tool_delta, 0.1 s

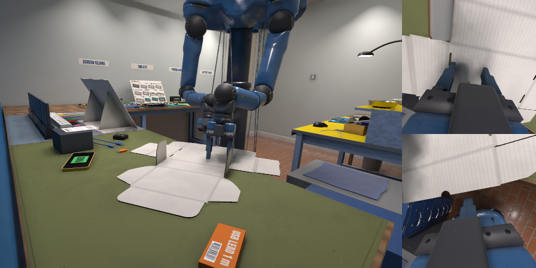R 33 279 953, -9 86 -50, -95 9 31, 0. L 73 255 723, -6 98 -18, -95 0 31, 62. Base. Camera 272, 1 23 97, 100 -4 0

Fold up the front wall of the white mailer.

R500500503500499500501 L499500508499499500500 B500500500
